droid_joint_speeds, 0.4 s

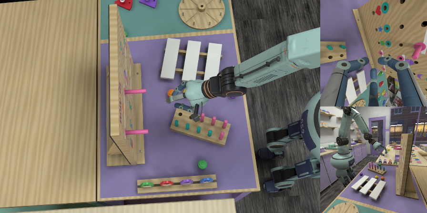R joints 10 20 123 -8 -13 44, 564 -100 239, 70 -11 -71, 47 -67 57, 26, tips 0 -21 146, 18 10 146, -18 11 146. Torso joints 302. Base. Camera 573 342 1368, 3 -35 -94, -100 6 -6

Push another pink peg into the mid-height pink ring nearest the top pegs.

[-0.04, 0.07, -0.20, 0.18, 1.08, 0.14, 0.82, 0.000, 0.000, 0.000, 0.000, 0.000, 0.000, 0.000, 0.000, 0.000, 0.000, 0.000, 0.000, 0.000]
